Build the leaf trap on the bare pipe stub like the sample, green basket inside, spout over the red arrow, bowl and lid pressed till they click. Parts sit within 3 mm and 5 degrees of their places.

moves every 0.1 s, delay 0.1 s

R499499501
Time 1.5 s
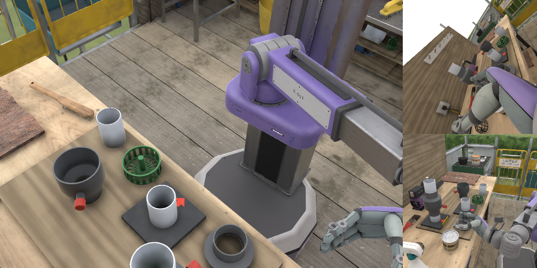C549 R568655319444495417419521554093t515490622i521603619m504605623r487605619l472601598e609659368

B496499500
B484495500
B469490500
B456485500
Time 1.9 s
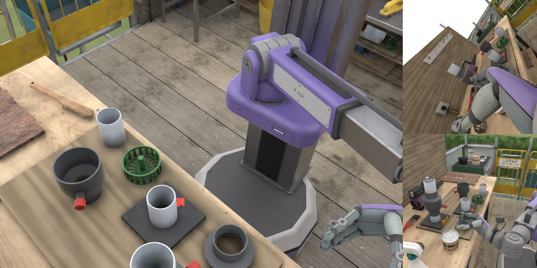C549 R569656322444495417419521554093t515490622i521603619m504605623r487605619l472601598e609659370

B449483500
B446482500
B448483501
B457485501
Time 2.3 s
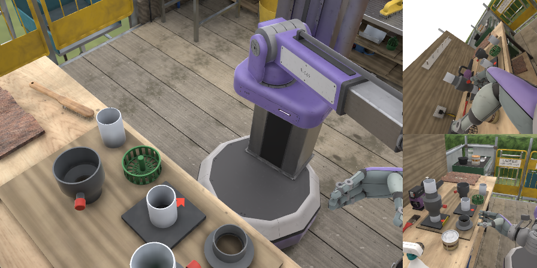C549 R577655344444495417419521554093t515490622i521603619m504605623r487605619l472602598e617659390

B470490500
B485495500
hold
hold
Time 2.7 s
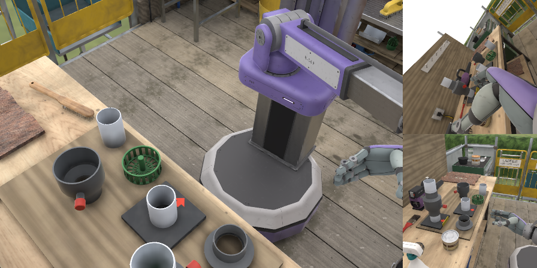C549 R582655355444494417418521554093t515490622i521603619m504605623r487605619l472602598e622660403

hold
hold
hold
hold
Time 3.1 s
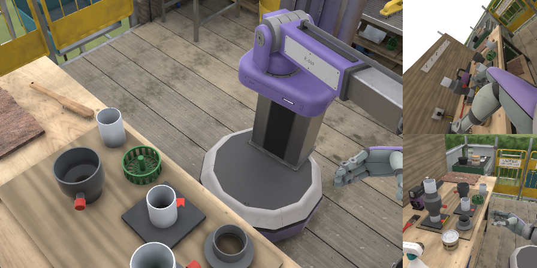C549 R581655355444495417418521554093t515490622i521603619m504605623r487605619l472602598e622659404

hold
Rt500497500i500504499m500501500
Rt500489497i500512494m500508496r500504498l500501499
Rt499481492i500519489m500515491r500510494l499507495
Rt500478485i500522482m500521484r500524484l498513490
Rt499484487m500519485r500520485l497518483
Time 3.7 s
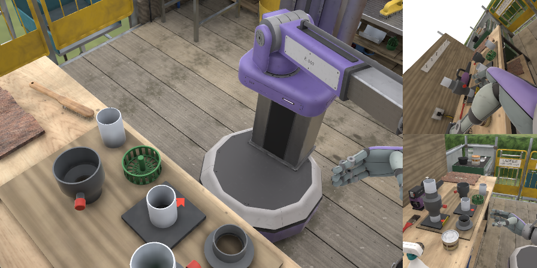C549 R581655355444495417418521554093t515480619i521615614m504613619r487610617l471604597e622659404

Ri500510490m500512489l497516483
Rt500497495i500503496r500505494
Rr500504496
Rt501500499i500494504m500498501r500498502l501499502
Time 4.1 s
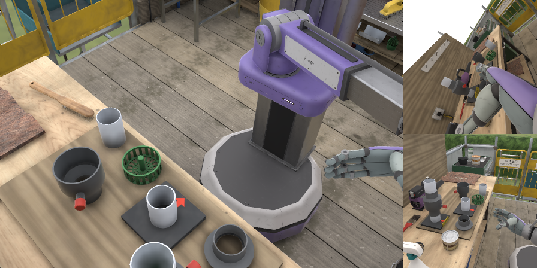C549 R581655355444495417418521554093t514464606i521631599m504631604r487630602l468623578e622659404

R498492498501501499500t500504502i500491507m500495505r500493506l502495506
R496483494503502499500t501508505i500489509m500491508r500489509l503493509
R489470489505503497500t501508508i500496504m500490509r500494505l501497504
R481462485507504496500t501505504i500496503m500495504r500495504l501498502
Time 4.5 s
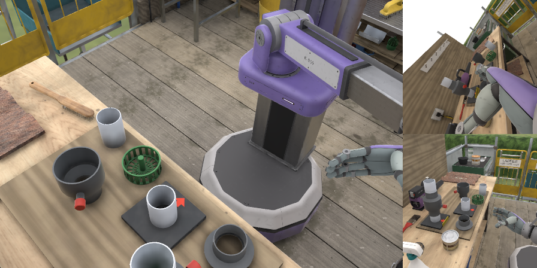C549 R581652354443496418419521555093t514467608i521623606m504627608r487624607l470619583e622656402

R467459485510506494500t500504505i500497503m500496503l501497503
R456462488512508493500t500504503i500499500m500499500
R447470493513509492500t500510505i500496502m500497501
R443479497513509492500t500499500i500499501m500499501l500501500
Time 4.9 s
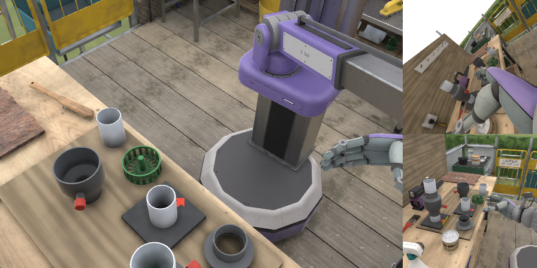C549 R569639348437511423425519564093t515474615i521619609m504620613r487620610l471616587e614638391

R439488501513509490500t500501501i500500501m501500500l500500501
R438494504514510489500t500507504i500496502m500497501
R439498506514510488500t500498499i500501500m500501500
R440502507514510488500t500497497i500501499m500501500
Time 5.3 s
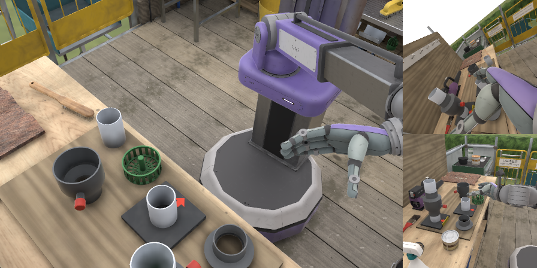C549 R546634347431533435436514576093t515479617i521617610m504619614r487620610l471615588e595625382

R441505509512510487500i500502499
R440506510512511486500
R441508512512511486500
R441511512511510486500
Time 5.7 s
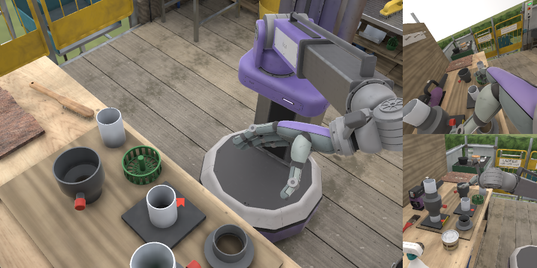C549 R523636350431555453449510586093t516478616i521618610m504619614r487620611l471615588e573619374

R448511512508507488500
R469507508504504493500
R489502504
hold
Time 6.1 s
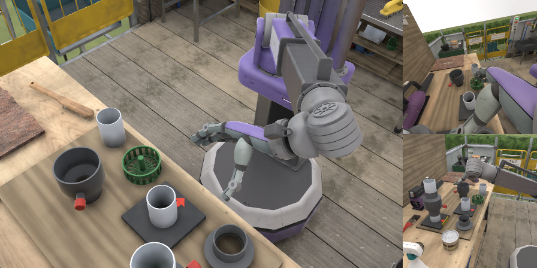C549 R504641354437570467459506591093t516479616i521618610m504619614r487620611l471615588e552616369

hold
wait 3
R500498503
R500497503
hold
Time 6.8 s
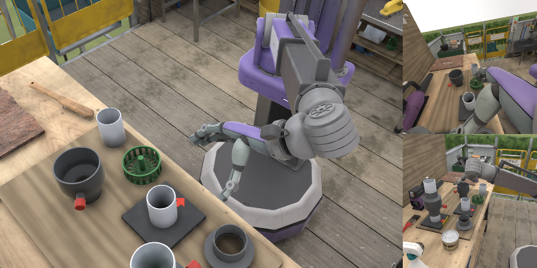C549 R504641354437570468460506591093t516479616i521618610m504619614r487620611l471615588e551616369

hold
hold
R499499502498497502500
R499499502496494504500
R499498503494491506500
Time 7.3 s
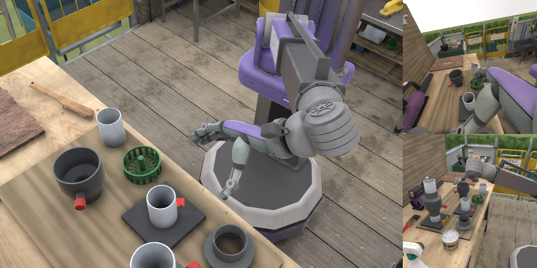C549 R504641354436570466459506591093t516479616i521618610m504619614r487620611l471615588e552616370

R498498503492490508500t499496499
R496499503490489510500
R495500504489488512500
R494500505489488512500
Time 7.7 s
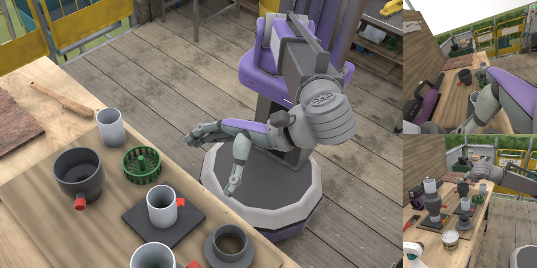C549 R503640354435559451447511584093t515476615i521618610m504619614r487620611l471615588e554620379

R493500505489489512500
R491500506490490513500
R490500506490490514500
R489501507490490514500
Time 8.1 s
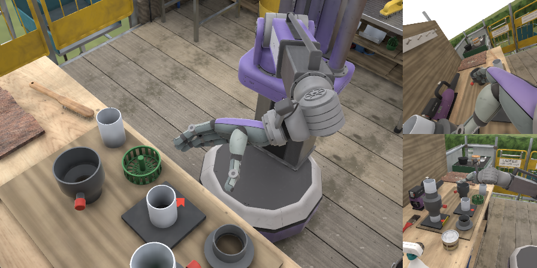C549 R500640354436540434432512573093t515475615i521618610m504619614r487620611l471615588e554629391

R489501507489491514500
R488501507489491514500
R487502508490492514500
R485503509491492515500
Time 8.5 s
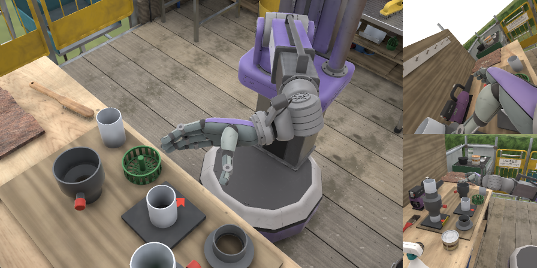C549 R496640356440518422422508562093t515475615i521618610m504619614r487619611l471615588e551640402

R485503509491491515500
R483503509491491515500
R483503509492490515500
R482503510493490514500
